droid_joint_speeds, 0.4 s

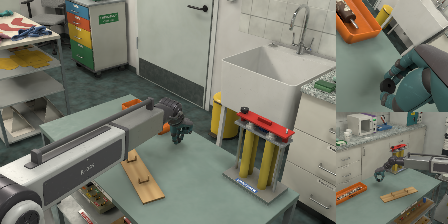R joints -34 82 176 4 -45 -7, 667 449 50, 1 1 -100, 78 63 1, 20, tips 15 30 122, 24 65 123, 7 64 122, -8 28 65, -17 31 57. Torso joints 687. Base. Camera 147 -568 818, 37 79 -49, 91 -41 2

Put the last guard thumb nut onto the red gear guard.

[0.22, 0.29, -0.064, 0.30, -0.37, -0.53, 0.95, 0.002, 0.002, -0.002, 0.001, -0.002, 0.000, 0.000, 0.000, 0.000, 0.000, 0.003, -0.002, 0.000, 0.000, 0.000, 0.000, 0.000, 0.000, 0.000]
